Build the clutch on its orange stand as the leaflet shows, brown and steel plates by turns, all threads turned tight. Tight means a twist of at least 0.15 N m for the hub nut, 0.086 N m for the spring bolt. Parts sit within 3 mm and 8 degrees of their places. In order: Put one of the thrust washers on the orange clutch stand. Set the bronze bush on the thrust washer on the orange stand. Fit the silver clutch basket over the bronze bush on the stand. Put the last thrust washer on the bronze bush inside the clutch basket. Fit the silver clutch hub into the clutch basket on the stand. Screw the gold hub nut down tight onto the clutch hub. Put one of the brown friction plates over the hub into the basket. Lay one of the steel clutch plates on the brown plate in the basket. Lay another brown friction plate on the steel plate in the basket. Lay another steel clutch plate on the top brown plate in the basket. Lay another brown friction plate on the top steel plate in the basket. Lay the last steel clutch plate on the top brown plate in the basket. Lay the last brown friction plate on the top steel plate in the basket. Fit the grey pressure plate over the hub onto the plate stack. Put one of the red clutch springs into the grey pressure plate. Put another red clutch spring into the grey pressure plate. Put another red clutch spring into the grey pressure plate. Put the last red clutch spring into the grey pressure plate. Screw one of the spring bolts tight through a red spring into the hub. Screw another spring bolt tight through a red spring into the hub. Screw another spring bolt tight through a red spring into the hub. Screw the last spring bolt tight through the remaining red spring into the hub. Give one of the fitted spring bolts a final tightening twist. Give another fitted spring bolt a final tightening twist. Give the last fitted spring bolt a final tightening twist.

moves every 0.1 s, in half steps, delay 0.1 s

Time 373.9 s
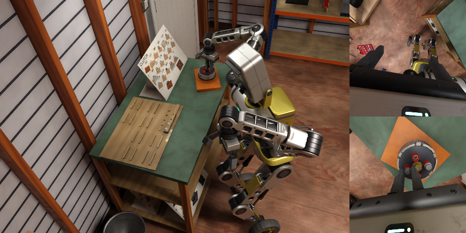C548 R518850654500600500413500550018e584776632 L522766433500600500476500597110e588738421

hold
hold
R500500500500502500489
hold
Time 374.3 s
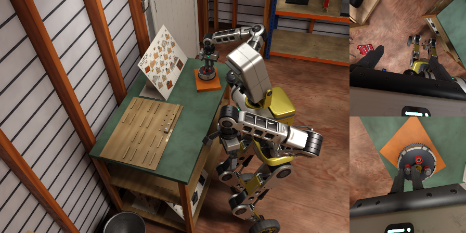C548 R518850654500600500409500541018e584776632 L522766433500600500476500597110e588738421

hold
hold
R500500500500506500496
R500500500500546500500
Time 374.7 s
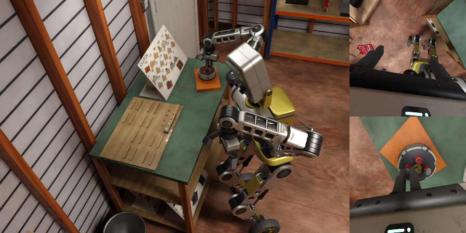C548 R518850654500600500410500543011e584776632 L522766433500600500476500597110e588738421

R500500500500588500500
R500500500500606500500
R500500500500610500500
R501500502500612500500e494484497
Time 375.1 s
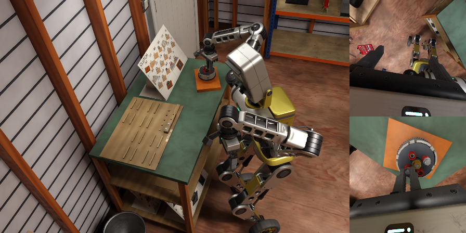C548 R518850654500600500462500593011e582771631 L522766433500600500476500597110e588738421

R501500502502610499500
R500500500502610499500
R500500500500610500500
R500500500500610500500
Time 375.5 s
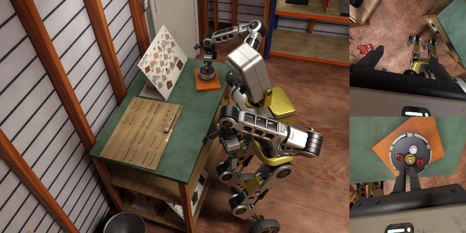C548 R518850655500600500544500590011e580766630 L522766433500600500476500597110e588738421

R500500500500612500500
R500500500500612500500
R500500500500610500500
R500500500500610500500
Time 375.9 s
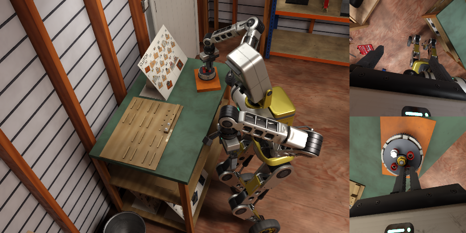C548 R518850655499600500596500527011e576760628 L522766433500600500476500597110e588738421

R500500500500610500500
R500500500500610500500
R500500500500610500500
R500500500500610500500
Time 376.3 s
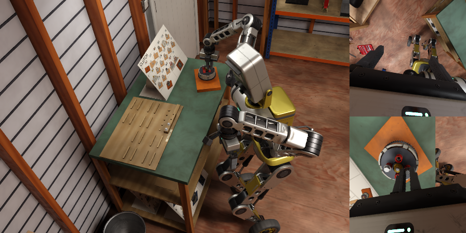C548 R518850654500600500584500446011e570753626 L522766433500600500476500597110e588738421

R498498501500610500500
R498498501500610500500
R498498501500602500500
R498498501500564500500
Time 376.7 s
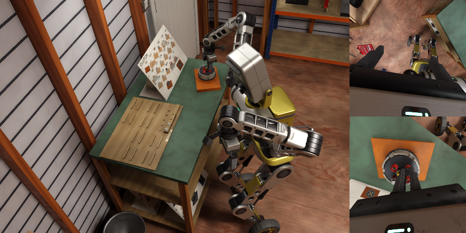C548 R518850654500600500518500402011e562747623 L522766433500600500476500597110e588738421

hold
hold
hold
R499498503500500500510
R499498503500500500507
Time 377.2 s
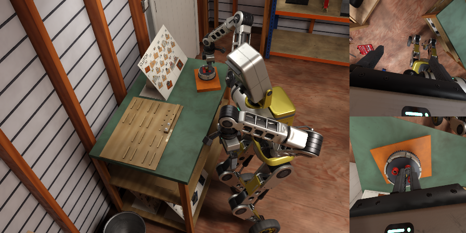C548 R518850654500600500508500400011e560746622 L522766433500600500476500597110e588738421

hold
hold
R499500498500472500500
R501502497500426500500
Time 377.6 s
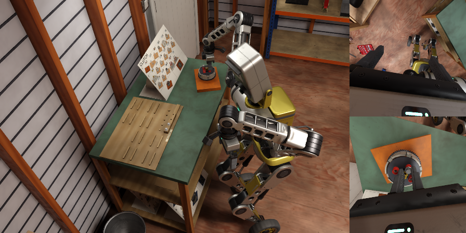C548 R518850655500600500511500401018e561747623 L522766433500600500476500597110e588738421

R502502499500396500500
R500500500500388500500
R500500500500386500500
R500500500500384500500
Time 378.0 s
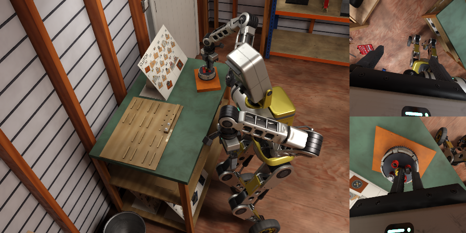C548 R518850654500600500577500436018e570754626 L522766433500600500476500597110e588738421

R500500500500386500500
R500500500500386500500
R500500500500386500500
R500500500500386500500
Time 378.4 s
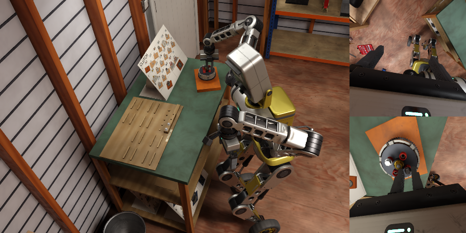C548 R518850655499600500598500518018e577761629 L522766433500600500476500597110e588738421

R500500500500386500500
R500500500500386500500
R500500500500386500500
R500500500500386500500
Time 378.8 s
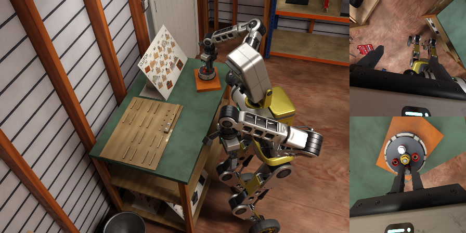C548 R518850655499600500549500587018e581768630 L522766433500600500476500597110e588738421

R500500500500386500500
R500500500500386500500
R500500500500384500500
R502500499500384500500
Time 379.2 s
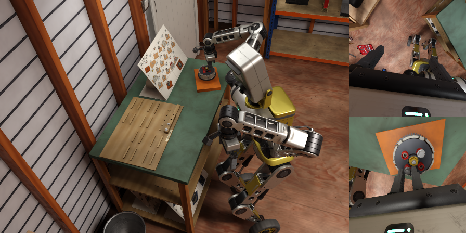C548 R518850655500600500465500594018e583773631 L522766433500600500476500597110e588738421

R500500500500386500500
R500500500500386500500
R500500500500386500500
R500500500500386500500
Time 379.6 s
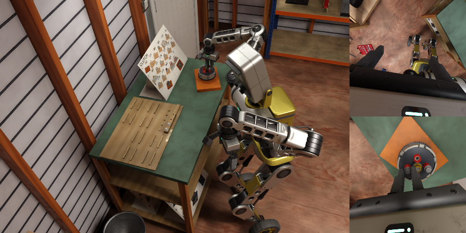C548 R518850655500600500406500533018e584777632 L522766433500600500476500597110e588738421

R500500500500386500500
R499500498498386501500
R500500500498410501500
R500500500500458500500
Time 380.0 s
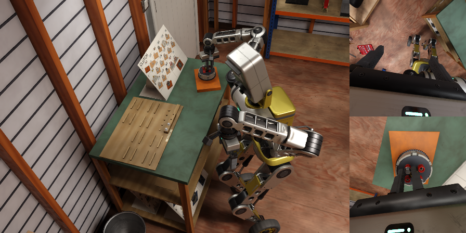C548 R518850654500600500412500452018e585780633 L522766433500600500476500597110e588738421

R500500500500490500500
hold
hold
R500500500500500500489
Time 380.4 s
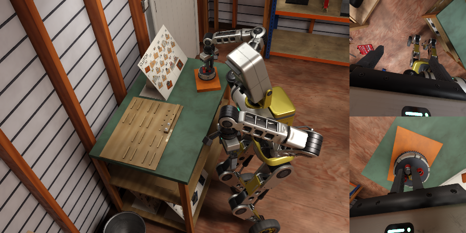C548 R518850655500600499418500443018e585780633 L522766433500600500476500597110e588738421

hold
hold
hold
R500500500500526500496e500502500
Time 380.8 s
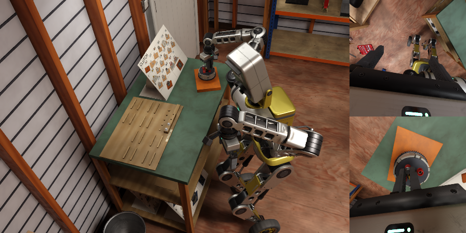C548 R518850655500600499418500443011e585780633 L522766433500600500476500597110e588738421

R500500500502572499500
R500500500502604499500
R500500500502614499500
R500500500500614500500e496488498
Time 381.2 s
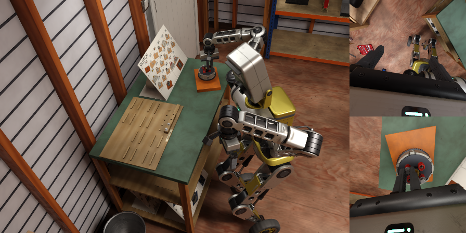C548 R518850655500600500400500508011e584777632 L522766433500600500476500597110e588738421

R500500500500614500500
R500500500500614500500
R500500500500614500500
R500500500499616498500
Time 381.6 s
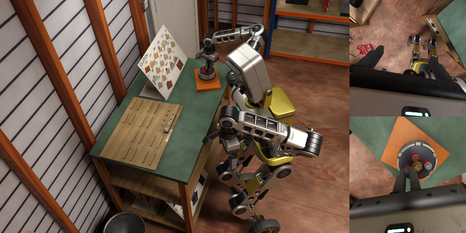C548 R518850654499600500441500581011e583773631 L522766433500600500476500597110e588738421

R500500500499614498500
R500500500500614500500e492482498
R500500500502614499500
R500500500502614499500
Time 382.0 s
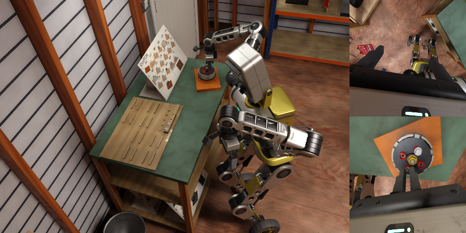C548 R518850654500600500524500597011e581768630 L522766433500600500476500597110e588738421

R500500500500614500500
R500500500500614500500
R500500500500614500500
R500500500500616500500
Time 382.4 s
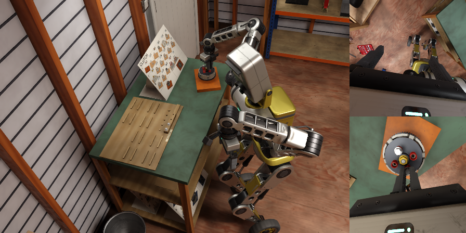C548 R518850654500600500590500544011e577762629 L522766433500600500476500597110e588738421

R500500500500616500500
R500500500500614500500
R500500500500614500500
R500500500500614500500
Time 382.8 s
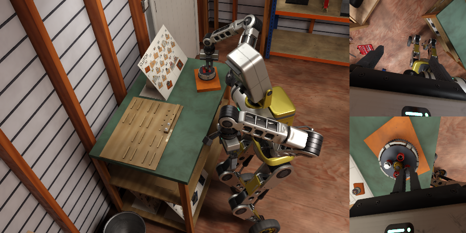C548 R518850654500600500591500459011e572755627 L522766433500600500476500597110e588738421

R500500500500614500500
R498500501500614500500
R499500503500614500500
R499500503500588500500
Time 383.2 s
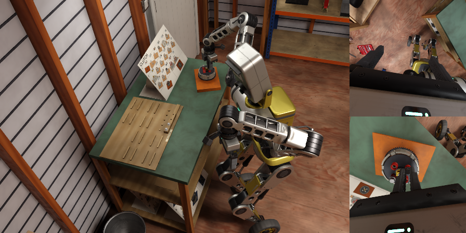C548 R518850654500600500528500404011e564748624 L522766433500600500476500597110e588738421

R499500503502542499500
hold
hold
R499500503500498500510
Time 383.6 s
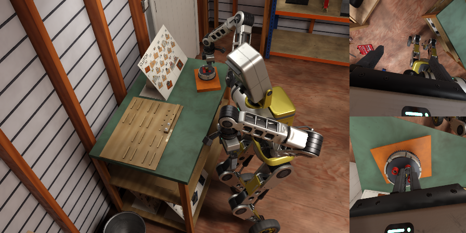C548 R518850654500600500509500400011e561747623 L522766433500600500476500597110e588738421

R499500503500498500507
hold
hold
R501500497500496500500
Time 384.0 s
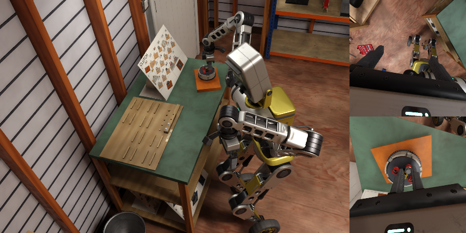C548 R518850655500600500509500400018e562747623 L522766433500600500476500597110e588738421

R499500498500476500500
R500500500500450500500
R501500502500420500500
R502500499500398500500
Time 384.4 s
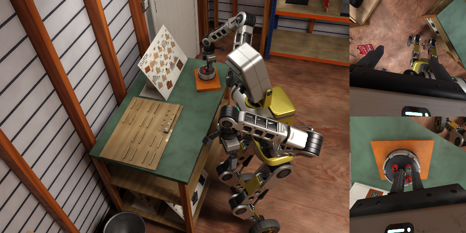C548 R518850655500600500545500411018e566750625 L522766433500600500476500597110e588738421

R500500500500388500500
R500500500500384500500
R500500500500384500500
R500500500500384500500
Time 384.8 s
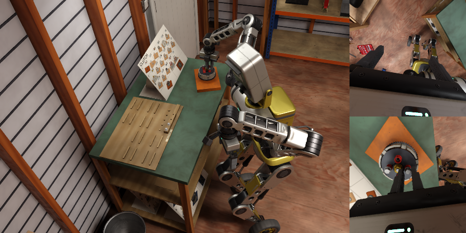C548 R518850655499600500597501477018e574757627 L522766433500600500476500597110e588738421

R500500500499384498500
R500500500499384498500
R500500500500384500500
R500500500500384500500
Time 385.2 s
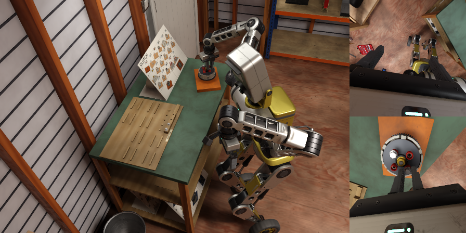C548 R518850655500600500580500560018e579764630 L522766433500600500476500597110e588738421

R500500500498384501500
R500500500498384501500
R500500500500384500500
R500500500500384500500
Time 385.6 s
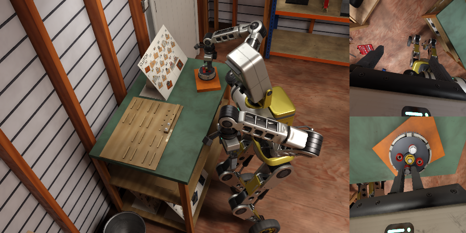C548 R518850655500600500504500600018e582770631 L522766433500600500476500597110e588738421

R499500498500384500500
R502500499500384500500
R502500499500384500500
R500500500500392500500
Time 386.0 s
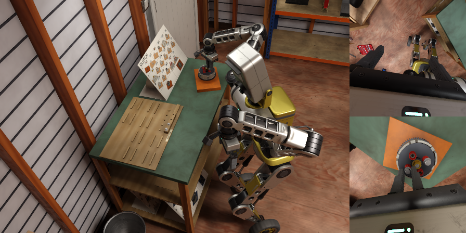C548 R518850655500600500425500566018e584775632 L522766433500600500476500597110e588738421

R500500500500434500500
R500500500500478500500
R500500500
hold
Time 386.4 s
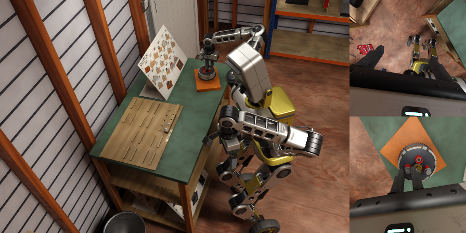C548 R518850654500600500409500541018e584776632 L522766433500600500476500597110e588738421

R500500500500500500489
hold
hold
hold
R500500500500504500500
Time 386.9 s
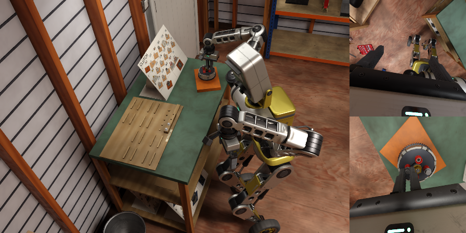C548 R518850654500600500409500541011e584776632 L522766433500600500476500597110e588738421

R500500500500524500496
R500500500500548500500
R500500500500580500500e501494497
R500500500500604500500
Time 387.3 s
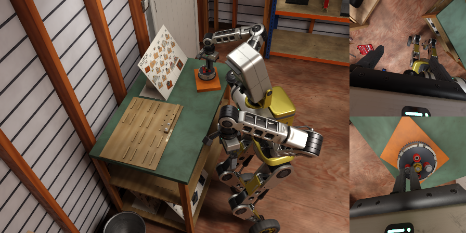C548 R518850654500600500430500571011e584775632 L522766433500600500476500597110e588738421

R500500500500614500500
R500500500500616500500
R500500500502616499500
R500500500502616499500
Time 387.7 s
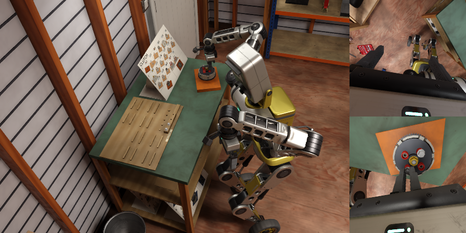C548 R518850654500600500509500600011e582770631 L522766433500600500476500597110e588738421

R500500500500616500500
R500500500500616500500
R500500500500616500500
R500500500500616500500
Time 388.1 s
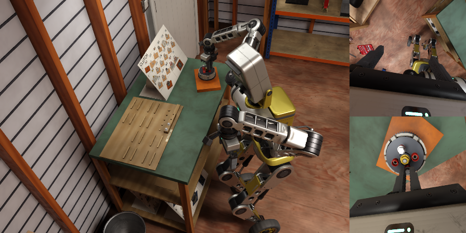C548 R518850654500600500583500556011e578763629 L522766433500600500476500597110e588738421

R500500500500618500500
R500500500500618500500
R500500500500618500500
R500500500500618500500
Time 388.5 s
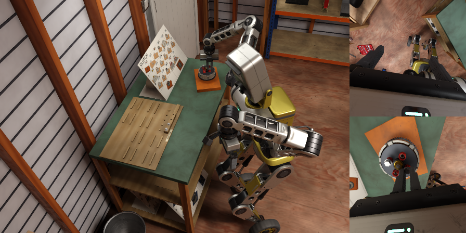C548 R518850654500600500596500471012e573757627 L522766433500600500476500597110e588738421

R501500502500618500500
R501500502500618500500
R498500501500616500500
R498500501500608500500
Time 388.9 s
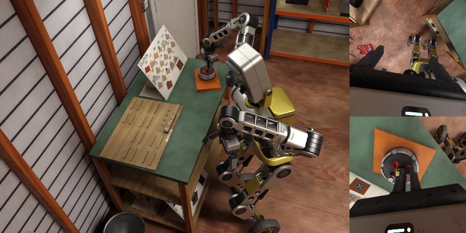C548 R518850654500600500538500408012e565749624 L522766433500600500476500597110e588738421

R499500503500568500500
R499500503500524500500
hold
hold
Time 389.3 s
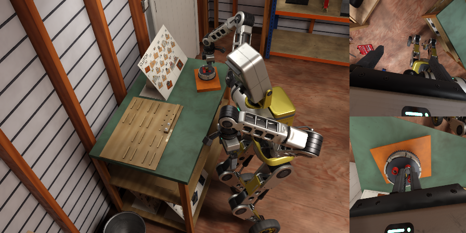C548 R518850654500600500509500400012e562747623 L522766433500600500476500597110e588738421

R500500500500500500500
hold
hold
hold
R500500500500500500510
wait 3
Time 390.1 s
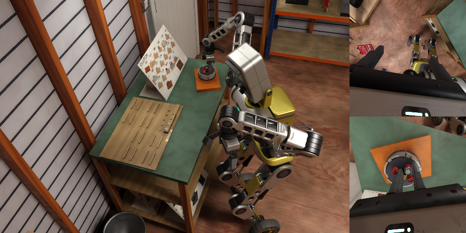C548 R518850654500600500509500400022e562747623 L522766433500600500476500597110e588738421

hold
R499484498500492500500
R496462498500482500500e528498488
R493452492500472500500e567530503
R479462473500446500500e566544515
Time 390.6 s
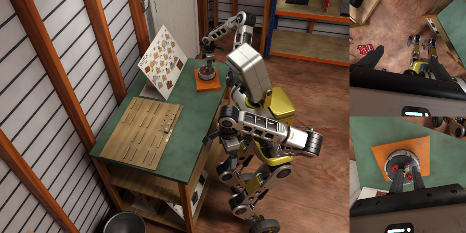C548 R518845654500600500518500402022e569749622 L522766433500600500476500597110e588738421

R462476450500418500500e540544521
R451492436500404500500e514544529
R449504432500404500500e493538532
R450510434500404500500
